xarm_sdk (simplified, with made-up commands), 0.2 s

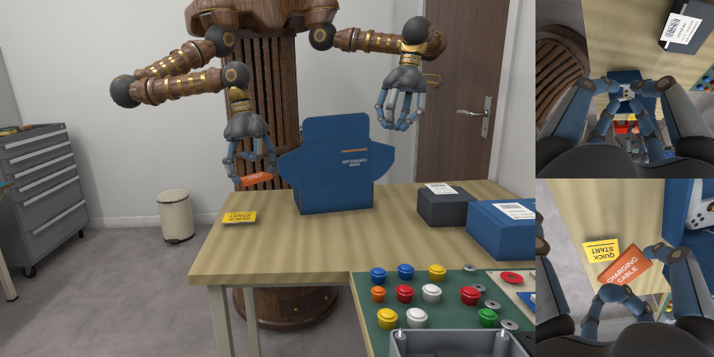R 594 -340 149, 17 2 -99, 96 23 17, 105, tips 0 -150 153, 57 0 183, 0 -26 113, -58 0 183. L 677 119 240, 0 -25 -97, 91 41 -11, 34, tips 0 27 179, 27 0 179, 0 -26 178, -26 0 179. Base. Camera 1510 -675 440, -88 36 -31, 40 91 -8
right.set_servo_cartesian([594.2, -339.9, 148.7, 170.2, 0.9, 103.4])
right.set_gripper_position(455)
right.move_thumb(0.0, -150.3, 153.1)
right.move_index(57.4, -0.1, 182.7)
right.move_middle(0.2, -26.1, 113.3)
right.move_ring(-58.2, 0.0, 182.9)
left.set_servo_cartesian([677.3, 118.8, 240.3, -173.6, 13.4, 115.6])
left.set_gripper_position(148)
left.move_thumb(0.0, 27.1, 178.9)
left.move_index(26.5, 0.0, 178.6)
left.move_middle(0.0, -26.5, 178.5)
left.move_ring(-26.1, 0.2, 178.5)
base.move(0.0, 0.0, 0.0)

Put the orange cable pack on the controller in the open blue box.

right.set_servo_cartesian([570.3, -296.5, 147.6, 170.1, 0.3, 95.6])
right.set_gripper_position(456)
right.move_thumb(0.0, -149.8, 153.4)
right.move_index(52.1, -0.1, 182.0)
right.move_middle(0.4, -26.1, 113.1)
right.move_ring(-53.5, 0.0, 182.2)
left.set_servo_cartesian([676.9, 118.8, 240.2, -173.7, 13.4, 115.6])
left.set_gripper_position(147)
left.move_thumb(0.0, 27.5, 178.7)
left.move_index(26.6, 0.0, 178.6)
left.move_middle(0.1, -26.6, 178.4)
left.move_ring(-26.5, 0.2, 178.7)
base.move(0.2, 0.0, 0.0)
